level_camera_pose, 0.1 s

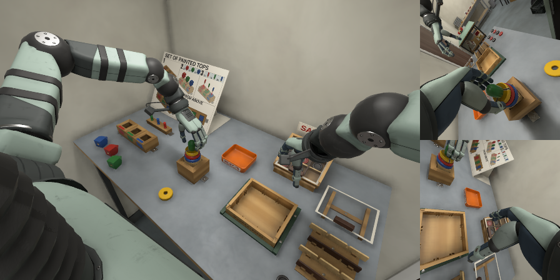R 199 375 348, 0 100 -1, -3 1 100, 81, tips 13 -11 103, 20 89 104, 5 90 105, -8 34 56. L -63 437 515, 0 100 -1, -77 1 63, 49, tips 13 -9 105, 18 -70 105, 3 -70 105, -10 -71 102. Base. Camera 577, 0 63 77, 100 0 0
R550594337500600499497501600081t500500500i500500500m500500500r500500500 L484609379500600499423501563049t500500500i500500500m500500500r500500500 B500500500

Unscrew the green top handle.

L484609378500600499423501563049
